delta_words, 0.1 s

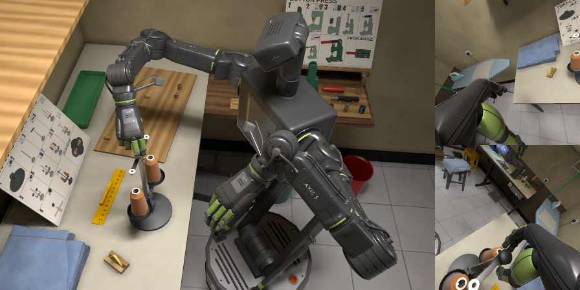R -217 952 819, -1 100 0, 25 1 -97, 36, tips 15 21 124, 24 72 125, 6 72 125, -10 40 66, -21 39 59. L 49 864 548, 0 100 1, 89 0 45, 96, tips 15 12 123, 21 -106 124, 4 -106 125, -13 -107 122, -28 -104 102. Base. Camera 1311, 2 75 66, 100 -2 0

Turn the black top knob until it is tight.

R down 1 near 1 ccw 28 close 2t500502500i500499500m500498500r500500500l500500501 L left 1 tipaway 0 B500500500
